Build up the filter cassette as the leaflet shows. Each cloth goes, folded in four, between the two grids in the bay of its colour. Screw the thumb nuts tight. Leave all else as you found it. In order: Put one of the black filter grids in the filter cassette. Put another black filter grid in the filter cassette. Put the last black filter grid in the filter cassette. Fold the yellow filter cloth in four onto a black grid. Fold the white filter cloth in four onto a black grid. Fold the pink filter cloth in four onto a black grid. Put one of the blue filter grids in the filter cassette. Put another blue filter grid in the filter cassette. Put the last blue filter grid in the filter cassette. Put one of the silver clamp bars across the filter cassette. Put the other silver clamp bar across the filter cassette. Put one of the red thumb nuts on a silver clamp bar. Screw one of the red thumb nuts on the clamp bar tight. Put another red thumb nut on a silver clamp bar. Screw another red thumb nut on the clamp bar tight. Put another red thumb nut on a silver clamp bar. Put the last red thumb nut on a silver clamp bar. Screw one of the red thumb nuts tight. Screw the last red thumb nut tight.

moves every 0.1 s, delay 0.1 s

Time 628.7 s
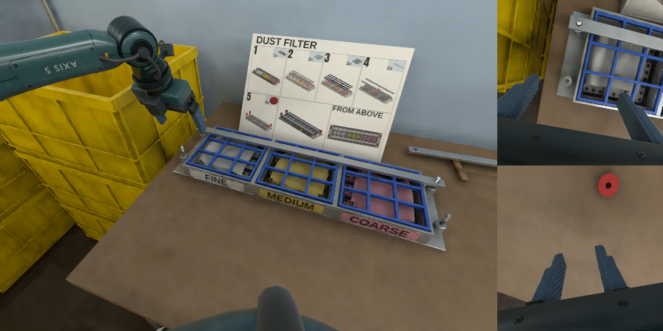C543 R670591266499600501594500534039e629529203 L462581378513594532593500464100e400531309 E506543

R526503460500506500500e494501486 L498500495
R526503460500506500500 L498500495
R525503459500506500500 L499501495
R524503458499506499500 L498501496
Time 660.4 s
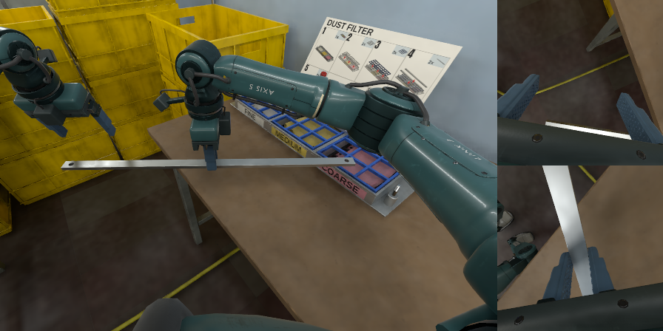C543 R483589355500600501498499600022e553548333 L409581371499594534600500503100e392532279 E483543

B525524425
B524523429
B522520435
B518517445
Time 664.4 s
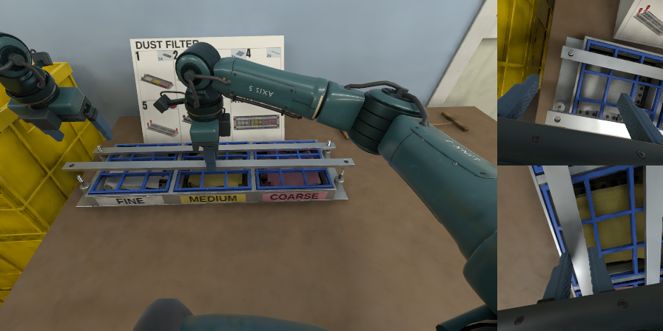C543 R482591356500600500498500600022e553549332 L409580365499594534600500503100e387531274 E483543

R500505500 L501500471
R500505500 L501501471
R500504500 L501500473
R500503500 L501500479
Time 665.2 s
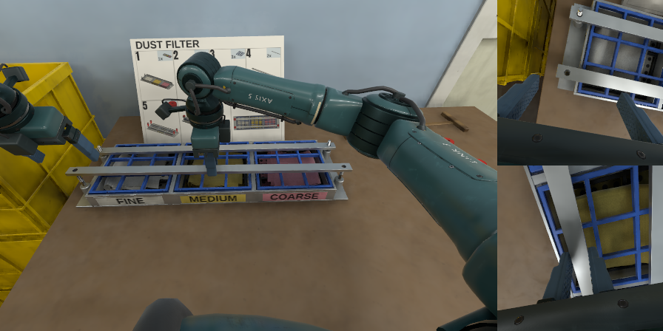C543 R482594356500600500498500600022e553550332 L409581349500594534600499503100e378531262 E483543

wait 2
R500500500
hold
R501501499
R500502499
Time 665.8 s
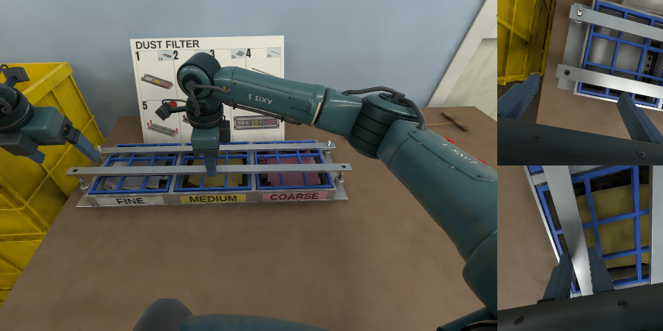C543 R482595356500600500498500600022e553551332 L409581349500594534600499503100e378531262 E483543

R500502500
R500502500
R500502500
R500502500
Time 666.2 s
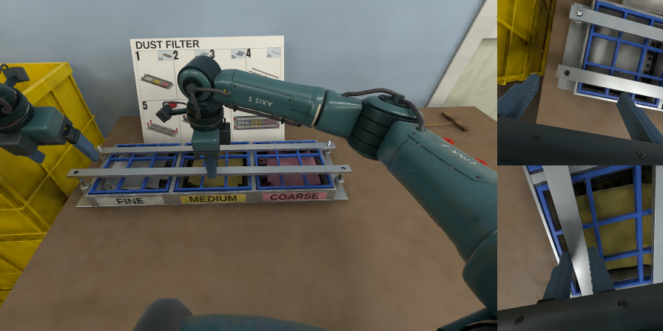C543 R482596356500600500498500600022e553551332 L409581349500594534600499503100e378531262 E483543

R500501500
R500501500
hold
R500500500
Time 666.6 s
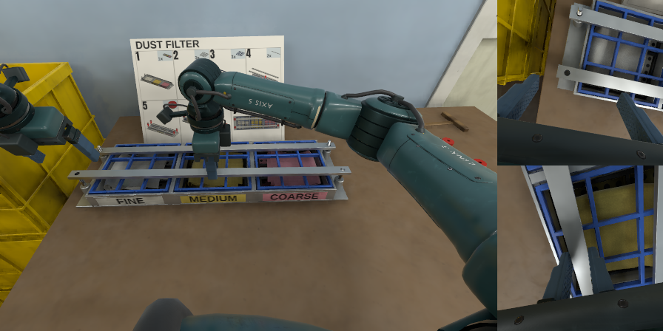C543 R482597356500600500498500600022e553552332 L409581349500594534600499503100e378531262 E483543

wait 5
R500500500
R500501500
R500502500
R500503500
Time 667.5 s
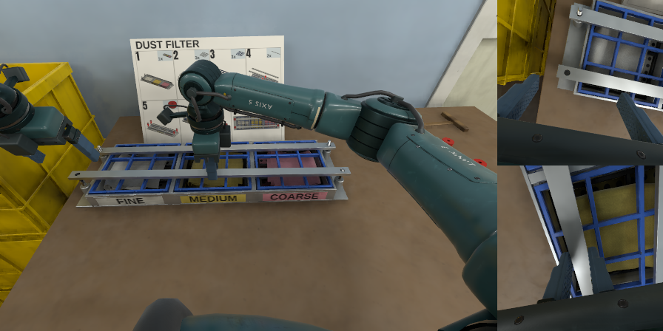C543 R482598356500600500498500600022e553552332 L409581349500594534600499503100e378531262 E483543

R500503500
R500503499
R500503499
R500504500
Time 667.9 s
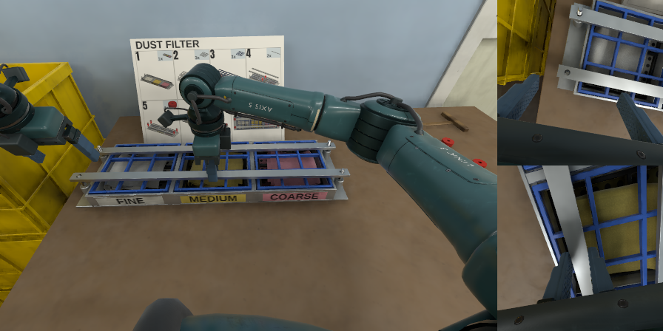C543 R482599356500600500498500600022e553553332 L409581349500594534600499503100e378531262 E483543

R500504500
R500503500
R500502500
R500502500
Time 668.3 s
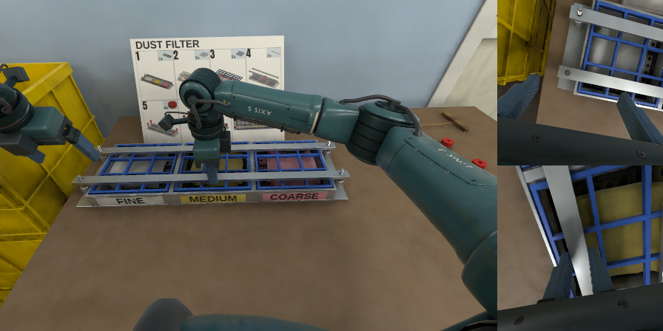C543 R482601356501600501498499600022e553553332 L409581349500594534600499503100e378531262 E483543

R500503500
R500499500
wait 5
R500499500500500501506
hold
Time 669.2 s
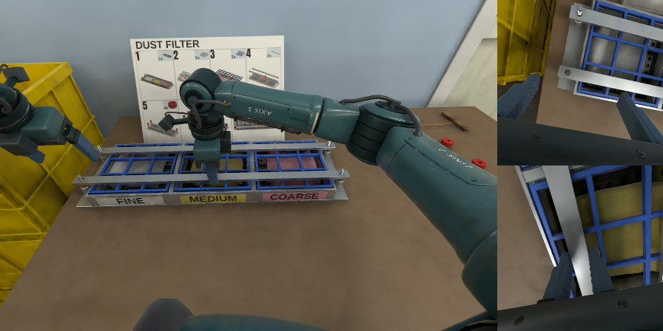C543 R483601356500600500498500600022e553553332 L409581349500594534600499503100e378531262 E483543

R500500500500500500510
R500500500500500500506
hold
hold
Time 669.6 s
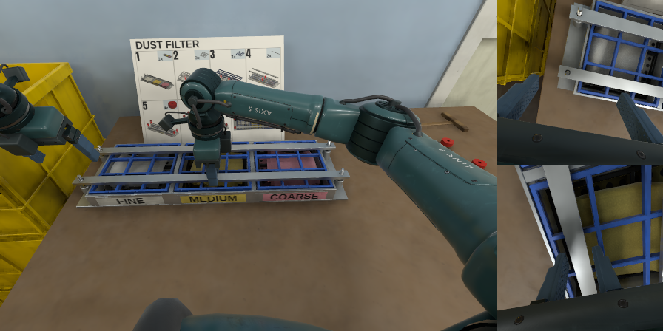C543 R482601356500600501498499600028e553553332 L409581349500594534600499503100e378531262 E483543

hold
hold
R500497500499500500500
R500493500
R500491500
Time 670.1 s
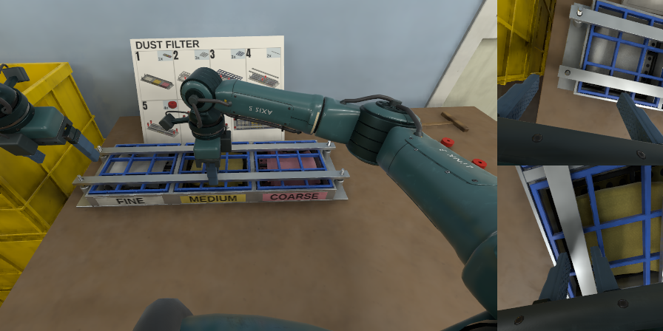C543 R483600356500600500498500600028e553553332 L409581349500594534600499503100e378531262 E483543

R500492499
R500495500
hold
hold
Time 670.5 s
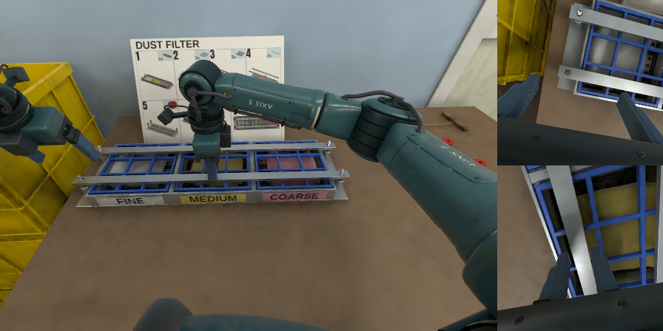C543 R483597356500600500498500600028e553552332 L409581349500594534600499503100e378531262 E483543

hold
R502497501500499500500 L503500499499499500500
R504492502500498500505 L506500498498497500496
R508485504500497500500 L512501497496495499500
R511480505500495500507 L517502495494493498494
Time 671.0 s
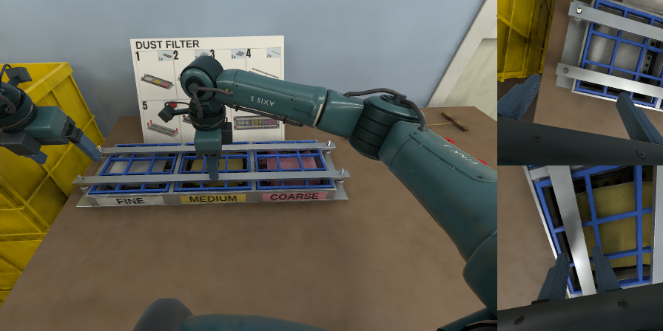C543 R484594356500600500495500600033e554550332 L412581349499595531600499507096e379531264 E483543

R516481507500492500500 L524502493492490498500
R519485509500490500500 L528502492490487498495
R522491511500487500500 L532503492489486498500
R523496512500485500504 L532503493489486498495
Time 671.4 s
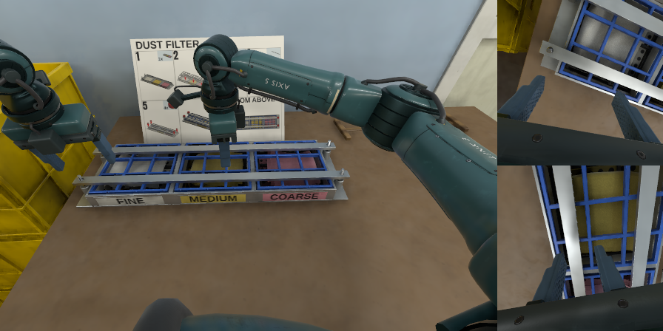C543 R492588360500600500481500598037e560547332 L423582346498598518597498524087e385530272 E483543

R524498512500485500500 L534503494489486497500
R524498513500485500500 L534503495489485497496
R525499514500485500500 L535503497491485498500
R525500514500485500505 L535503499494485498497
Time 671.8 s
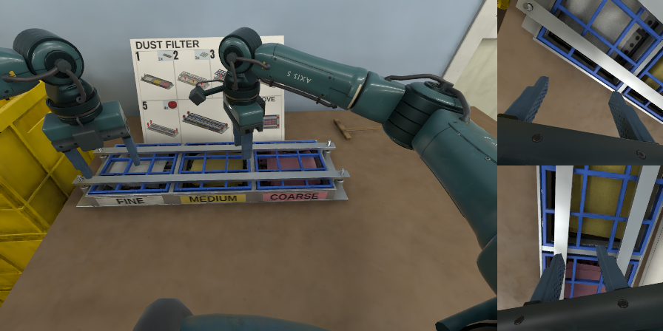C543 R502587365500600500460500591041e568546332 L437583343499600503589500545078e394529281 E483543

R526500513500485500500 L535503500497484499500
R525499513500485500500 L535503501499482499497
R526499514500484500500 L535503502499482500500
R526500514500484500500 L535503503500482500496
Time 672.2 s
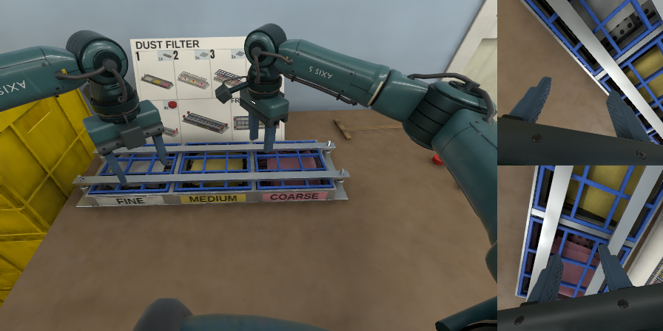C543 R513587371499600499440500580046e575545330 L452584344500600500576500565072e403530288 E483543

R526501513500485500500 L536503503500482500500
R526501513500485500503 L536503502500482500497
R526501514500485500500 L536504502500482500500
R527502514500485500500 L536504503500482500496
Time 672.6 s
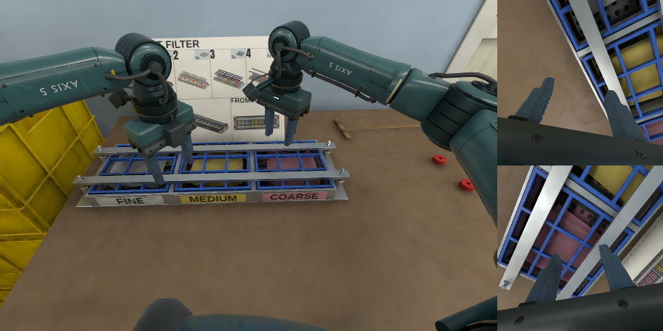C543 R524587376499600499424500565049e580544328 L468586345500600500556500583065e413530293 E483543

R527503514501484500500 L537504504500482500500
R528503514501484500500 L538504504500482500497
R528503514500485500500 L538505504500482500500
R528503514500485500503 L537505505500482500497
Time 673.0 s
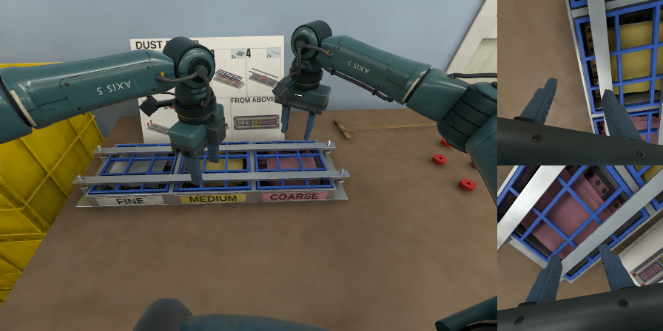C543 R536588382499600499411499546049e585544327 L483587346500600499532501595058e426530298 E483543

R527503514500485500500 L537504506500482500500
R526503513500486499500 L536504506500483500500
R523503512500487499500 L532504505501485500500
R518503510501490500500 L525503504501488500497
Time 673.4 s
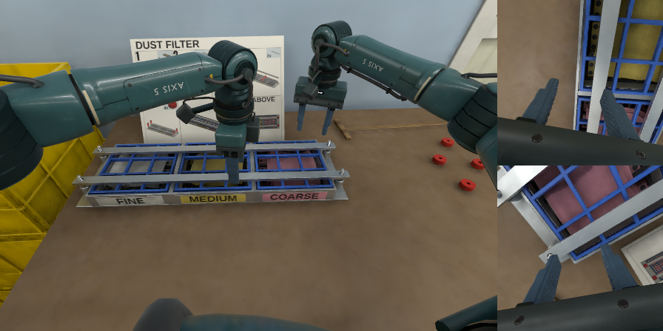C543 R547589387500600499404500527052e587544326 L498589349500600500508501600055e441532300 E483543

R513502507501493500500 L517502503500492500500
R508502504500496500500 L510501502500496500500
R504501502 L505500501500498500500
L502500501
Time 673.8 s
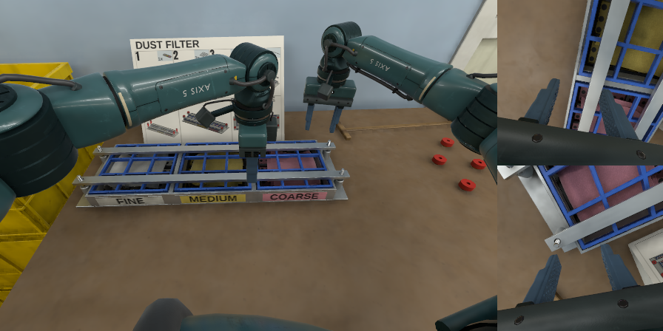C543 R551590389499600499402499520052e588544325 L503590349499600500500500600052e447532300 E483543

hold
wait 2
B500499500
B499496500
B499493499
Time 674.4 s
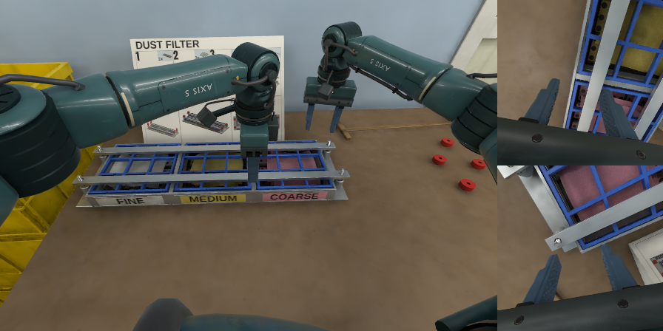C543 R551590389499600499402500520052e589544325 L503590350500600500499500600052e448532300 E483543

B498490498
L500500500 B497487498
B497484498
B497481498
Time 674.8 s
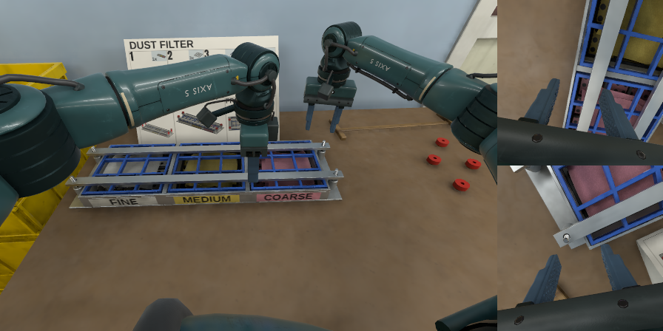C543 R551590389499600499402500520052e589544325 L503590350500600500500500600052e448532300 E483543

B496479498
B495477497
B495475497
B495472497
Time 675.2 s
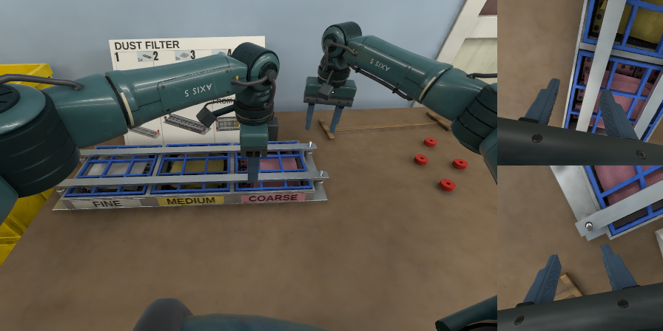C543 R551590389499600499402500520052e590544325 L503590350500600500500500600052e449532300 E483543

B494470496
B494468496
B493466496
B493464496
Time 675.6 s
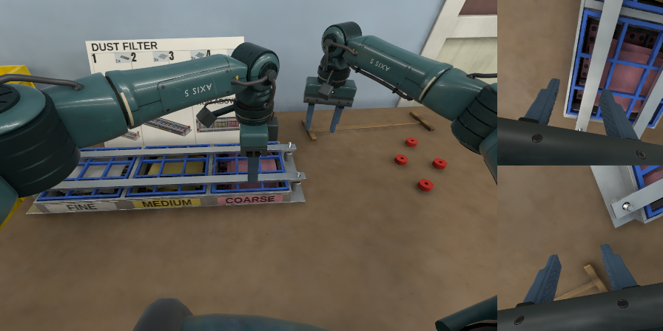C543 R551590389499600499402500520052e590544325 L503590350500600500499500600052e449532300 E483543

B493463495
B493462495
B493461495
B492460495
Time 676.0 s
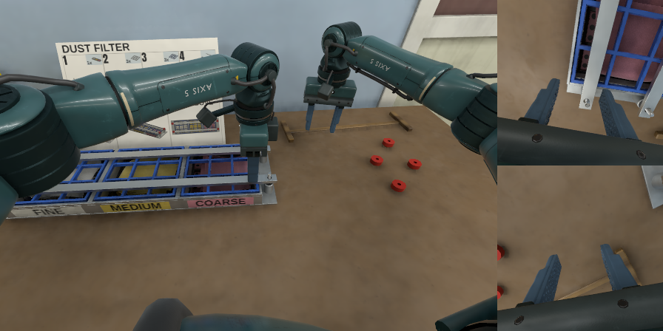C543 R551590389499600499402500520052e588544325 L503590350500600500499500600052e447532300 E483543

B492459495
B492459495
B492459495
B492459495
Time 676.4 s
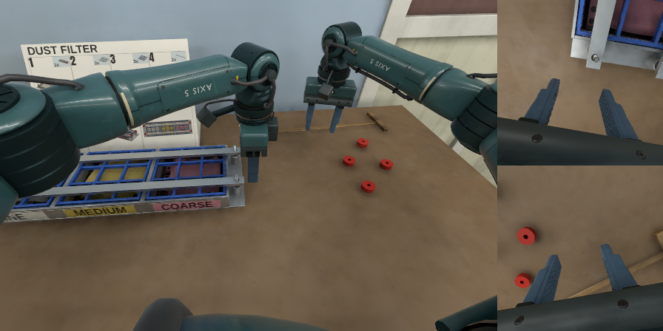C543 R551590389499600499402500520052e591544325 L503590350500600500499500600052e450532300 E483543

B492459495
B492460495
B492460495
B493461495
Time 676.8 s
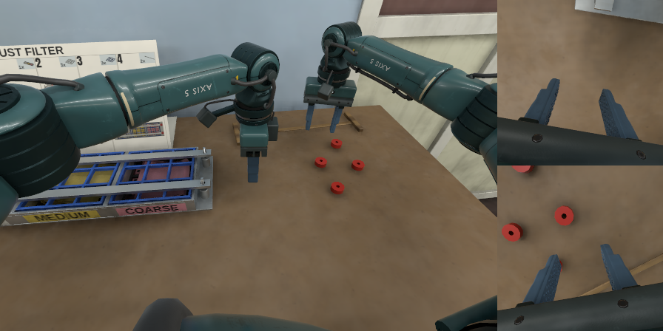C543 R551590389499600499402499520052e590544325 L503590350500600500499500600052e450532300 E483543

B493462496
B493464496
B493465496
B493467496
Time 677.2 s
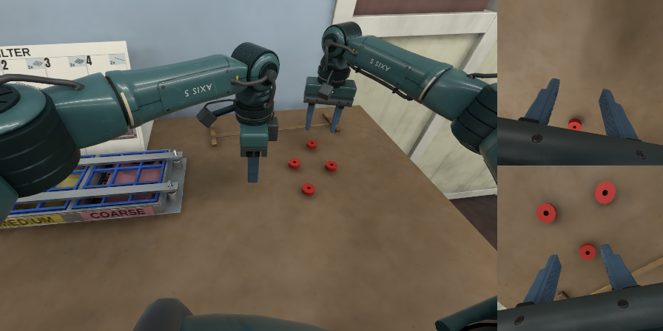C543 R551590389499600499402499520052e590544325 L503590350500600500499500600052e449532300 E483543

B494468496
B494470496
B495472496
B495475497
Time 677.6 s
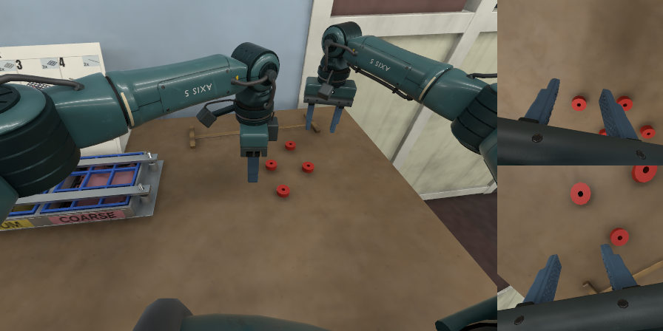C543 R551590389499600499402499520052e590544325 L503590350500600500499500600052e449532300 E483543

B496478497
B496480498
B497482498
B497485498
